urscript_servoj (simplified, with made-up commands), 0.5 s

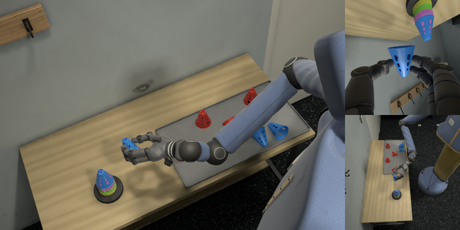R joints 35 40 -85 114 46 -48 -40, 760 -59 236, 91 21 -36, -13 97 22, 40, tips 0 -32 176, 15 32 178, -15 29 178. Torso joints 892. Base. Camera 55 487 1570, 39 -45 -80, -82 -57 -8
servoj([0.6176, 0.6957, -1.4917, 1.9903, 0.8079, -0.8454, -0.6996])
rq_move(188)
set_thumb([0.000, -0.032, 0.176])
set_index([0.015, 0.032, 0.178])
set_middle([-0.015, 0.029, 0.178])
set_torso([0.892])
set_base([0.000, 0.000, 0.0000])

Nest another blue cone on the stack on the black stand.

servoj([0.6308, 0.4702, -1.5451, 1.7117, 0.9734, -0.5646, -0.8538])
rq_move(212)
set_thumb([0.000, -0.023, 0.173])
set_index([0.015, 0.024, 0.176])
set_middle([-0.015, 0.025, 0.176])
set_torso([0.891])
set_base([0.000, 0.000, -0.0001])
